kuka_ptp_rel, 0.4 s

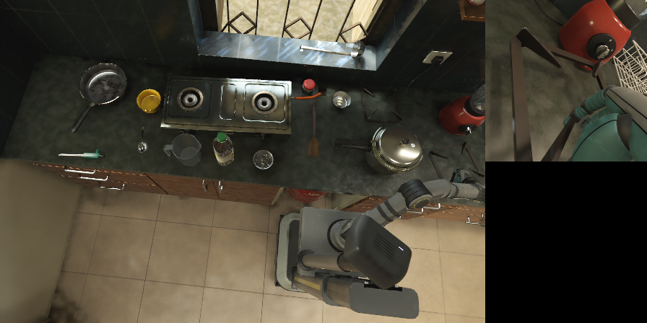R joints 39 43 -41 78 68 56 -78, 358 -468 74, 0 0 -100, 92 -39 0, 43, tips 12 -1 105, 12 71 105, 5 38 53. Torso joints 452. Base. Camera -80 447 1402, 30 3 -95, 11 -99 1

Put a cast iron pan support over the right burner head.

PTP_REL {A1 -0.31, A2 -0.36, A3 -0.57, A4 -0.37, A5 -0.41, A6 0.62, A7 0.72}
GRIP(28.0)
SET_torso({t1 36.4})
